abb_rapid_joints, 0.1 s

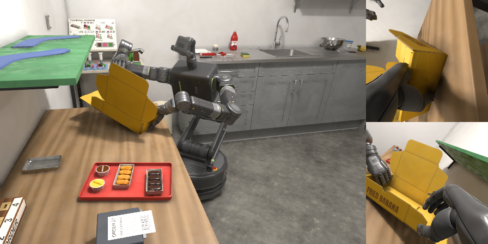R joints 127 71 -62 118 87 -69 28, 533 -243 204, 39 17 -91, 82 38 42, 31, tips 15 24 125, 21 69 125, 4 70 125, -12 71 122, -28 72 109. L joints 97 26 -56 77 98 -62 -75, 689 16 20, 53 -31 -79, 29 94 -17, 3, tips 20 -45 122, 21 -65 125, 4 -60 125, -13 -56 121, -28 -60 109. Torso joints 73. Base. Camera 1690 670 595, -82 -38 -42, -43 90 2
T_ROB_R: MoveAbsJ [126.6,70.5,-62.2,118.0,87.1,-69.1,28.5], vmax, fine, tool0;
T_ROB_R: g_MoveTo 31.2;
T_ROB_R: Set_thumb [14.8,23.6,124.9];
T_ROB_R: Set_index [20.8,69.5,125.4];
T_ROB_R: Set_middle [4.1,70.1,125.2];
T_ROB_R: Set_ring [-12.4,70.7,121.9];
T_ROB_R: Set_little [-27.6,72.3,109.3];
T_ROB_L: MoveAbsJ [96.5,25.7,-56.0,76.5,98.3,-61.6,-75.5], vmax, fine, tool0;
T_ROB_L: g_MoveTo 3.0;
T_ROB_L: Set_thumb [20.0,-44.6,122.4];
T_ROB_L: Set_index [21.1,-65.0,125.0];
T_ROB_L: Set_middle [4.2,-60.3,125.2];
T_ROB_L: Set_ring [-12.7,-56.4,120.9];
T_ROB_L: Set_little [-27.8,-60.0,109.1];
Set_torso [73.0];
Set_base [0.0,0.0,0.0];

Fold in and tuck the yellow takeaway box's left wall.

T_ROB_R: MoveAbsJ [126.6,70.5,-62.1,117.9,87.2,-69.2,28.5], vmax, fine, tool0;
T_ROB_R: g_MoveTo 30.8;
T_ROB_R: Set_thumb [14.8,23.5,124.9];
T_ROB_R: Set_index [20.8,69.4,125.5];
T_ROB_R: Set_middle [4.1,69.6,125.3];
T_ROB_R: Set_ring [-12.4,70.6,121.9];
T_ROB_R: Set_little [-27.5,72.1,109.3];
T_ROB_L: MoveAbsJ [97.8,18.4,-51.1,54.8,107.5,-70.7,-98.7], vmax, fine, tool0;
T_ROB_L: g_MoveTo 0.4;
T_ROB_L: Set_thumb [18.0,-59.5,115.7];
T_ROB_L: Set_index [20.9,-53.4,121.7];
T_ROB_L: Set_middle [4.4,-55.6,123.3];
T_ROB_L: Set_ring [-12.7,-56.1,120.7];
T_ROB_L: Set_little [-27.8,-59.8,109.1];
Set_base [0.6,0.0,0.0];
